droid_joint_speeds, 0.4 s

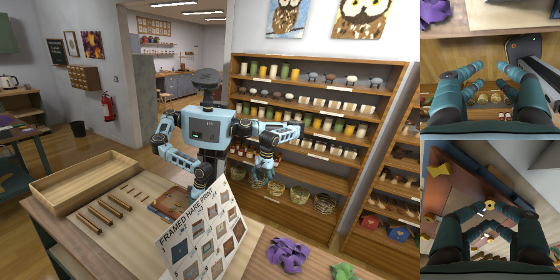R joints 78 -7 -92 67 -107 94 -127, 459 69 65, 7 -19 -98, 93 37 0, 13, tips 19 -15 129, 19 15 130, -19 5 127, -19 -6 127. L joints 67 101 -56 132 -79 96 -76, 320 372 212, 0 0 -100, -32 -95 0, 21, tips 18 19 131, 19 -19 131, -19 -19 131, -19 19 131. Torso joints 723. Base. Camera 1159 336 787, -87 -25 -42, -29 96 4

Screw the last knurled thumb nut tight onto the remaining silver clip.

[-0.13, -0.04, 0.25, -0.23, 0.16, 0.13, 1.98, 1.00, 0.000, -0.008, 0.006, 0.000, 0.011, 0.007, 0.000, 0.015, 0.009, 0.000, -0.012, 0.009, 0.00, 0.00, 0.00, 0.00, 0.00, 0.00, 0.00, 0.81, 0.000, 0.000, 0.000, 0.000, 0.000, 0.000, 0.000, 0.000, 0.000, 0.000, 0.000, 0.000, 0.000, 0.000, 0.000, 0.000]
